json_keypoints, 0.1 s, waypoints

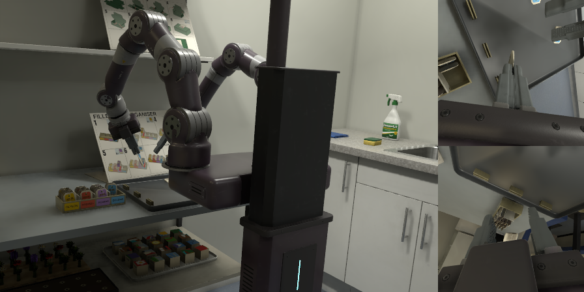R 482 29 149, 2 60 -80, -81 -46 -37, 50. L 437 162 184, 15 -50 -85, -46 -80 38, 1. Base. Camera -887 774 475, 79 -58 -18, -58 -81 5
{"right": {"points": [480.4, -43.1, 244.3, 510.6, 45.4, 161.4, 454.0, 12.9, 135.8]}, "left": {"points": [419.0, 221.5, 286.0, 432.5, 153.2, 187.7, 442.3, 170.2, 179.5]}, "base": [0.0, 0.0, 0.000]}

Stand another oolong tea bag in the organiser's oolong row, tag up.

{"right": {"points": [534.1, -69.3, 230.1, 550.8, 0.3, 127.7, 517.7, -57.8, 106.7]}, "left": {"points": [434.1, 231.7, 292.1, 430.8, 192.5, 178.3, 447.5, 203.2, 175.9]}, "base": [0.0, -0.1, -0.001]}
